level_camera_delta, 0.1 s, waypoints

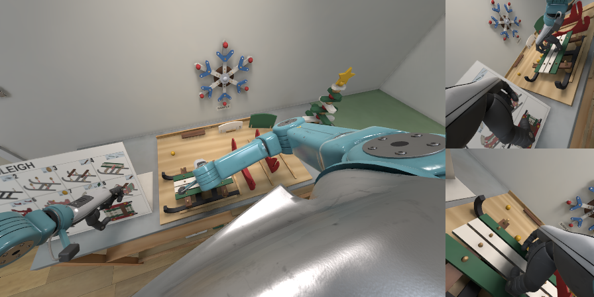R -89 584 300, 0 100 0, -28 0 96, 25, tips 16 19 107, 16 74 108, 6 43 74. L -337 487 134, 1 100 0, -18 0 -98, 27, tips 16 -18 107, 16 -76 108, 6 -43 74. Base. Head -35 52. Camera 652, 0 79 62, 100 0 0

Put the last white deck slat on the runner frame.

R502482500500500500503t501498500i499503501m500500500 L500499500500500500501t500500501i499500500m500500500 B500500500 E501500
